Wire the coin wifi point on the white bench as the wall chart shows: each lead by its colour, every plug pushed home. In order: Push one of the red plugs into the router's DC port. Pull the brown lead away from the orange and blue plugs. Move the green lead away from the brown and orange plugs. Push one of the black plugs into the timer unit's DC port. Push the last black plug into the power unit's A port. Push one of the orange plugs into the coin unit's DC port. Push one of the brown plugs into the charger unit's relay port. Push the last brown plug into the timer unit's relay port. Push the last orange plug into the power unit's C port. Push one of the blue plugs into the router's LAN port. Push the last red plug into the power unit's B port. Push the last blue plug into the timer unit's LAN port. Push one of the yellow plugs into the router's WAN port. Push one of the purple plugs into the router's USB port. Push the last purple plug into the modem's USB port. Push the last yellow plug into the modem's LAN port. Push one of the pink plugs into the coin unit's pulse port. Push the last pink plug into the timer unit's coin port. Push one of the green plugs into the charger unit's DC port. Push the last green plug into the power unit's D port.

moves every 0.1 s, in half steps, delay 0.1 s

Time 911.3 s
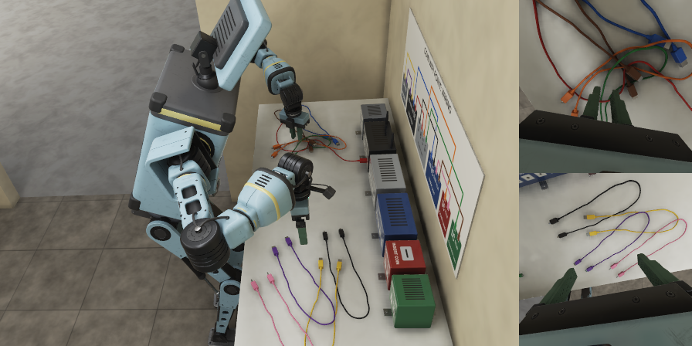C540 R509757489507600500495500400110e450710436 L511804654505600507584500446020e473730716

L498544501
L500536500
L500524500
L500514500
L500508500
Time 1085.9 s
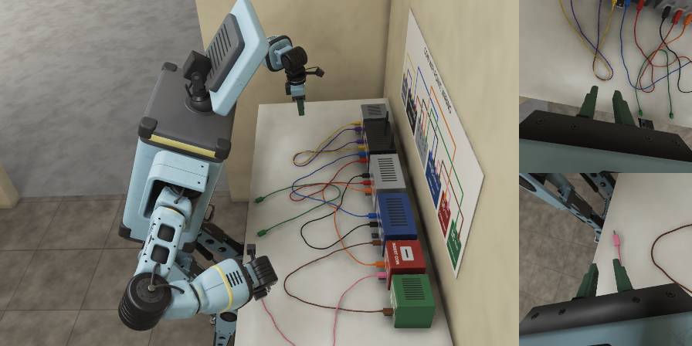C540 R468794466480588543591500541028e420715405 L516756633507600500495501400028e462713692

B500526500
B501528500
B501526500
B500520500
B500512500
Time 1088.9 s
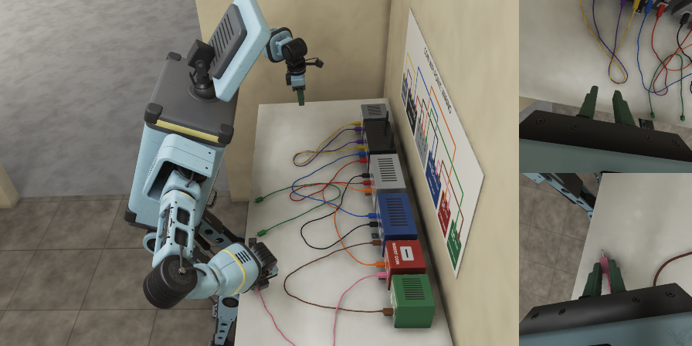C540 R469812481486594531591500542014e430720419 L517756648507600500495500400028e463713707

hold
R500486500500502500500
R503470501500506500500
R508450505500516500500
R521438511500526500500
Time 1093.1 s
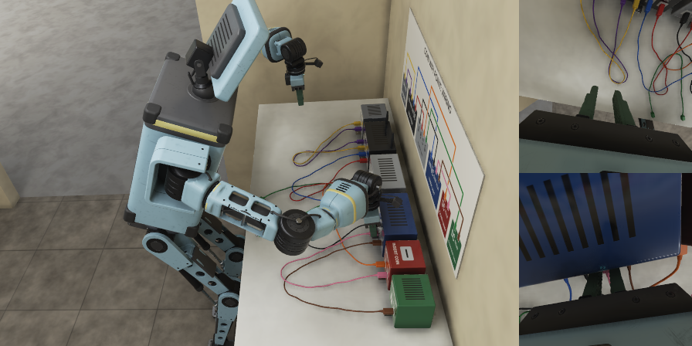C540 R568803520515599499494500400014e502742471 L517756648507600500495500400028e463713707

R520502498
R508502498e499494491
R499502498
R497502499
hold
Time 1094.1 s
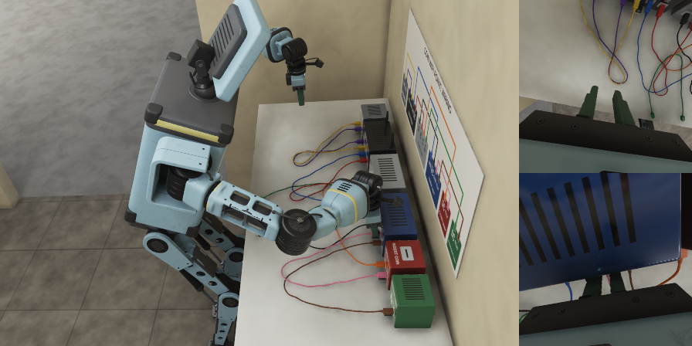C540 R568804520517599499494500400025e502741469 L517756648507600500495500400028e463713707

hold
R500496500
R496486500
R487474501500498500500
R472458503500488500500
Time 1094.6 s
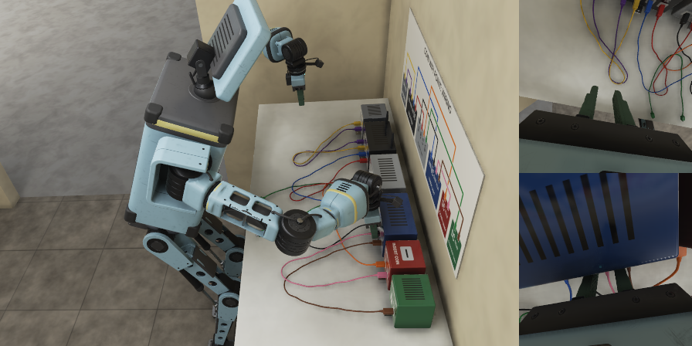C540 R567802520517599499495500400028e502740468 L517756648507600500495500400028e463713707

R456450508499474498500
R443460510501454497500
R435478513502434499500
R433492517502424499500e475490459
R433500517502422499500e477490462
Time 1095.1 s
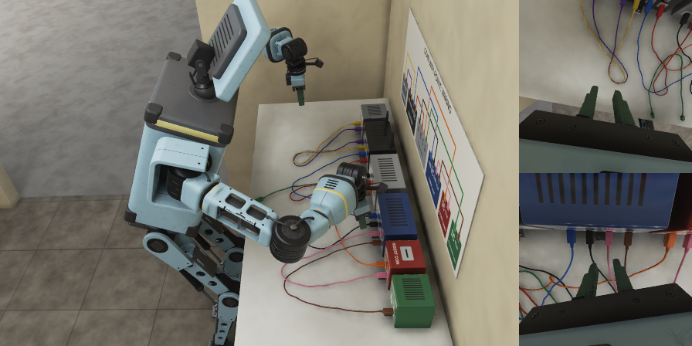C540 R553792523518598507534500406028e496737457 L517756648507600500495500400028e463713707

R435500516503422498500
R435502516504420500500
R435500516504420500500
R433502517504422500500
R432500515504422500500
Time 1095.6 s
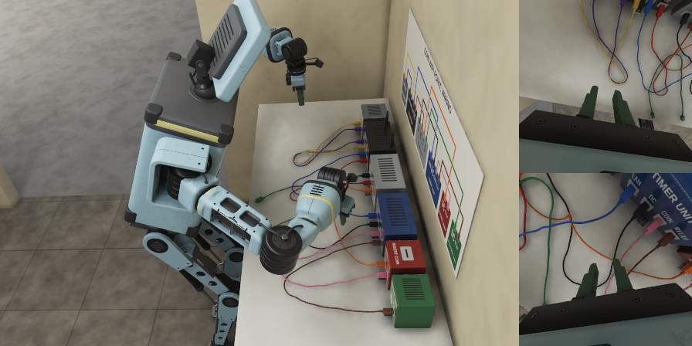C540 R535793527511597520589500454028e491737449 L517756648507600500495500400028e463713707

R432500515504420500500e490492487
R431500513504420502500
R431500513504422502500
R430502511504422502500
R432500510504420502500
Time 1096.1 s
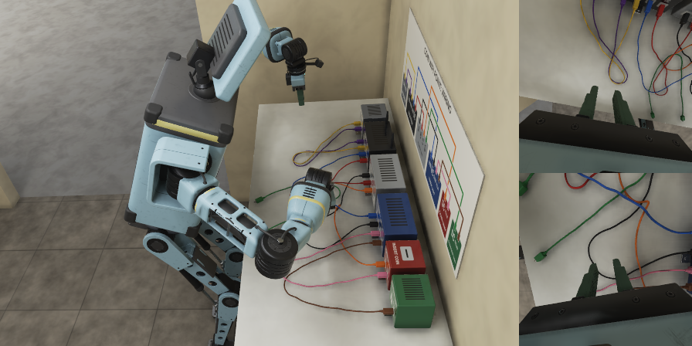C540 R516793531493597525597500526028e489736447 L517756648507600500495500400028e463713707

R432500510504420502500
R432500510505420504500e513498513
R431500509503422505500e517498518
R432500508502422503500e521502523
R434504507503420505500e523506531
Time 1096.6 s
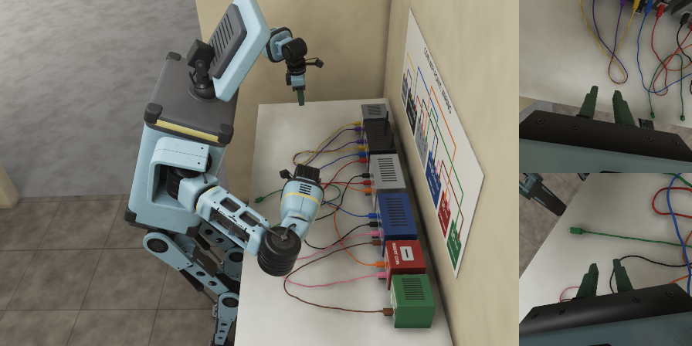C540 R496793534474596514547500588028e493737451 L517756648507600500495500400028e463713707

R438508505503420505500e524506537
R440514505500422504500
R442518504500424504500
R449520505500428504500
R455520503499436503500
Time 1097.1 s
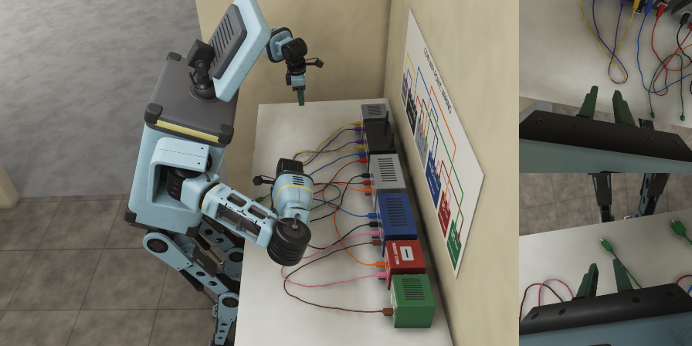C540 R480797535468594492477500597028e499740463 L517756648507600500495500400028e463713707

R469518502499452503500
R480514502499470503500
R489508502500484500500
R496504500500492500500
hold
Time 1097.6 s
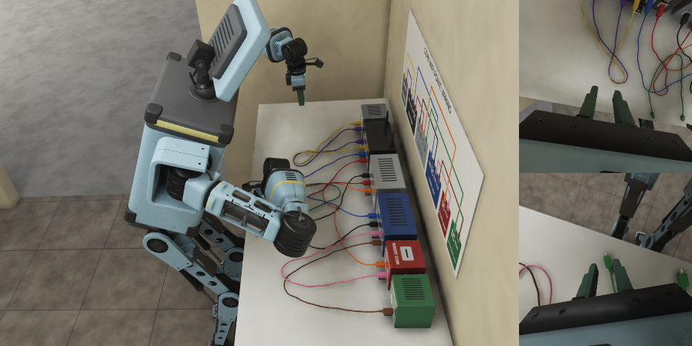C540 R474800535470594484452500588028e502742469 L517756648507600500495500400028e463713707

hold
hold
R501512502500498500500
R500526504500496500500
R500538504
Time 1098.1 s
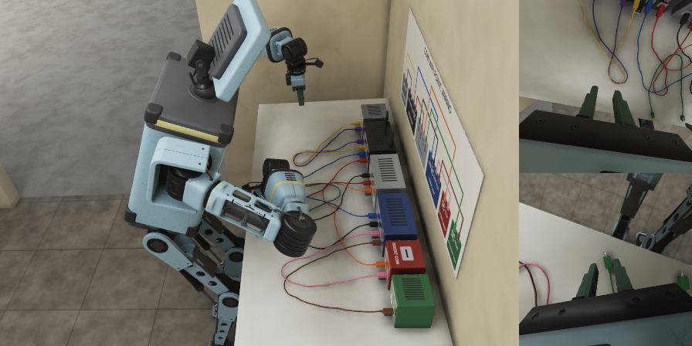C540 R474803536470594483450500587028e502744470 L517756648507600500495500400028e463713707

R500544504500498500500
R499538503
R500526500
R500514500
R500508500
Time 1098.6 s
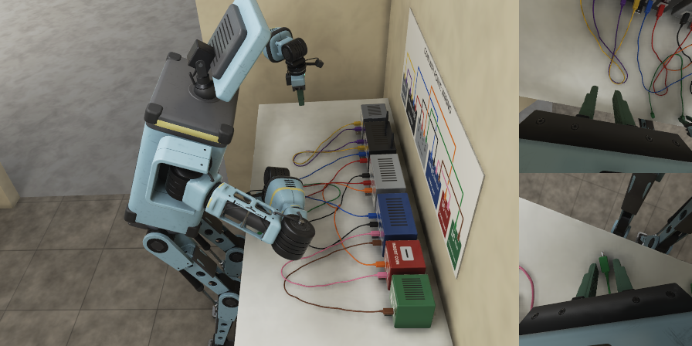C540 R475812536470594482449500586028e500748471 L517756648507600500495500400028e463713707

hold
hold
R500500500500500500472
hold
hold
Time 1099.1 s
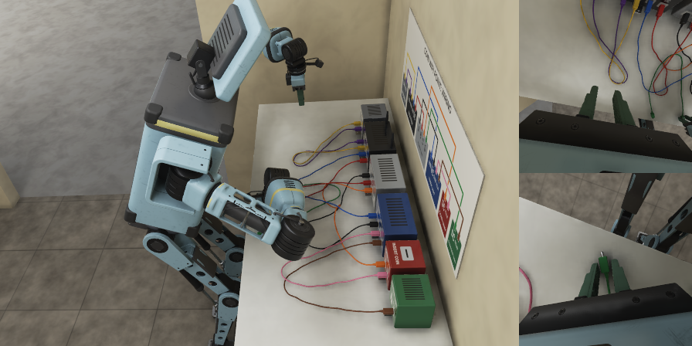C540 R475812536470594482449500586015e500748471 L517756648507600500495500400028e463713707

hold
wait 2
R500486500500502500500
R500468500500508500500
R504448502500520500500e506470487
R508432505500532500500
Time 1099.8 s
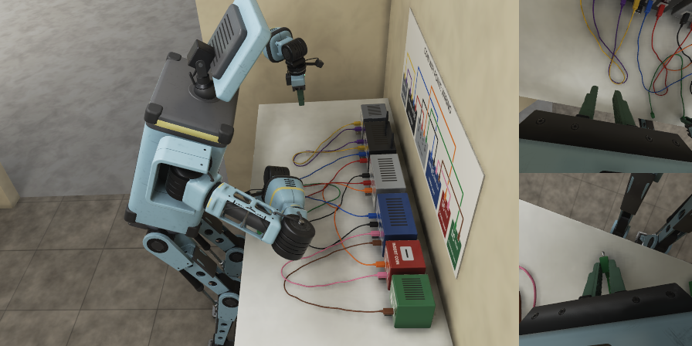C540 R475807536470594484453500588014e501745469 L517756648507600500495500400028e463713707

R514430508500550500500
R520438509500566500500
R526448512500576500500
R527456514500578500500
R530462512498578501500
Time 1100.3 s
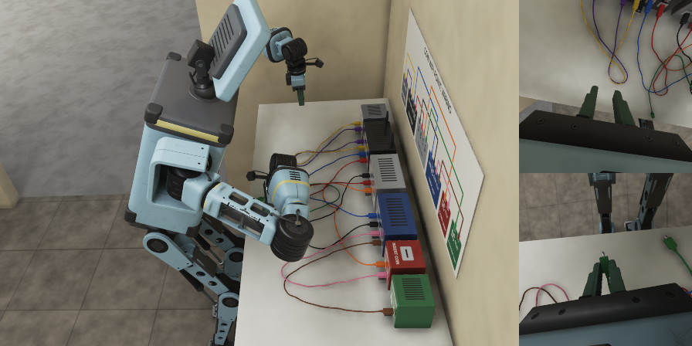C540 R480789539466594505514500599014e498738460 L517756648507600500495500400028e463713707

R534464510500578500500e483478464
R538466505499578498500
R540468502499578498500
R544470499500578500500
R546472496500578500500
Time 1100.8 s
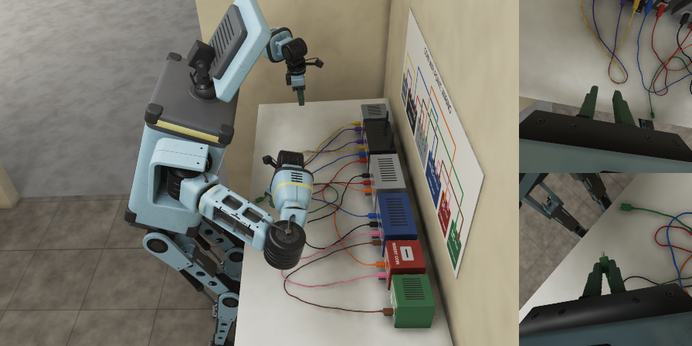C540 R489781541476594525572500569014e493734450 L517756648507600500495500400028e463713707

R549474489500578500500
R552476485499578498500e477480469
R556482476499578498500e475480470
R558488465500578500500e470486469
R563498449500578500500e462492464
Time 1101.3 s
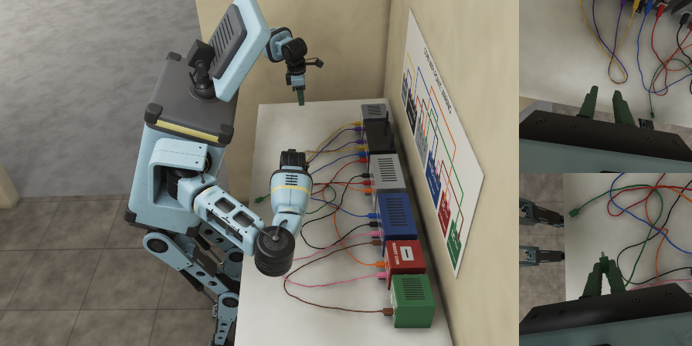C540 R504775536499594534600500504014e486729442 L517756648507600500495500400028e463713707

R567504432499578498500
R569516412499576498500
R568524399500570500500
R564530392500562500500
R560534390497554499500
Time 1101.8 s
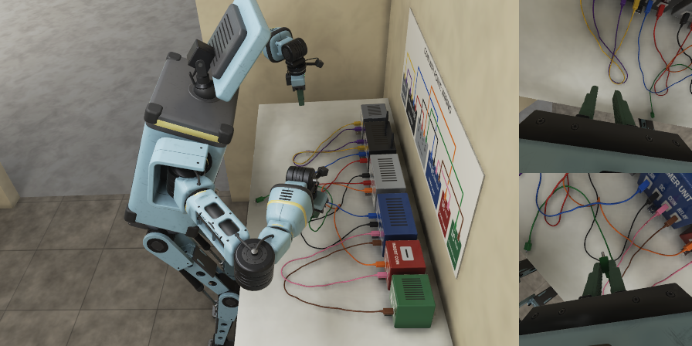C540 R522778514521594528579501439014e471729431 L517756648507600500495500400028e463713707

R557538389497550499500
R556538387499548498500e460494480
R555538388499548498500
R555538388499548498500
R553540389500546500500
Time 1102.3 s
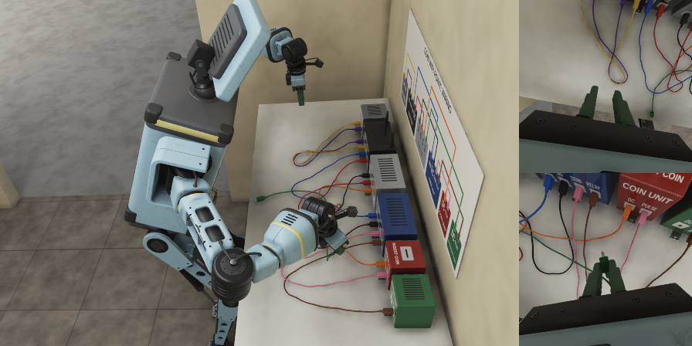C540 R537788484531594515543500410014e462729426 L517756648507600500495500400028e463713707

R554538391498546501500
R550534408497542499500
R544536429499536498500
R542538454499528498500e527512514
R541540475500524500500
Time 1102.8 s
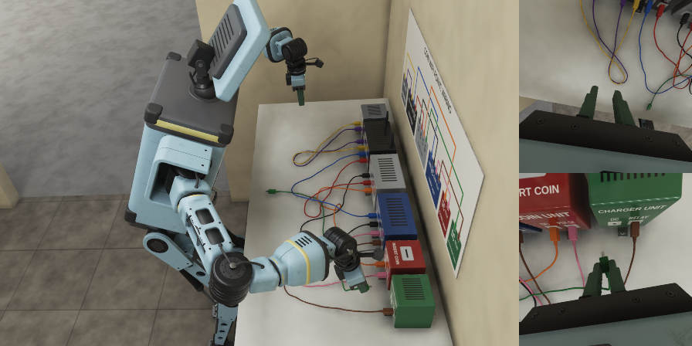C540 R551798460535594502506500400014e464732428 L517756648507600500495500400028e463713707

R538530489500518500500
R530522496499510498500
R521510499499504498500
R510504501
hold
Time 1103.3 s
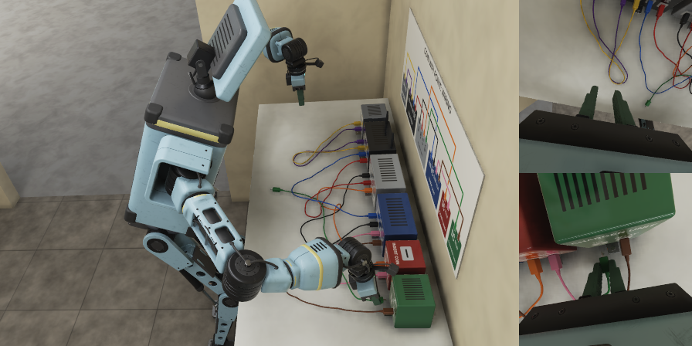C540 R559804457535594499495500400014e470735432 L517756648507600500495500400028e463713707

hold
R500500500
hold
R502500499
R506498499499500498500
R511498498500500496500
R515498498
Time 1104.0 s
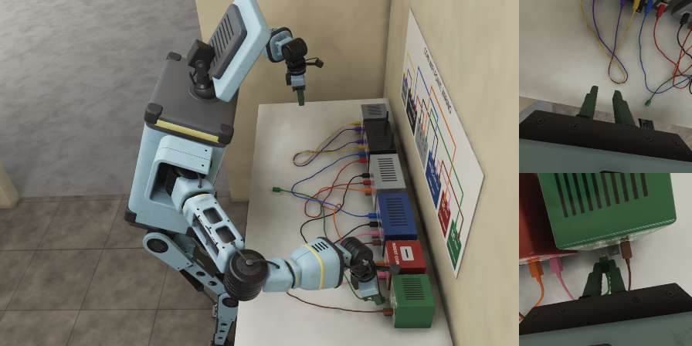C540 R560804457536593498495500400014e471735432 L517756648507600500495500400028e463713707

R516500500
R519500500
R521500499
R527500498
R533500497
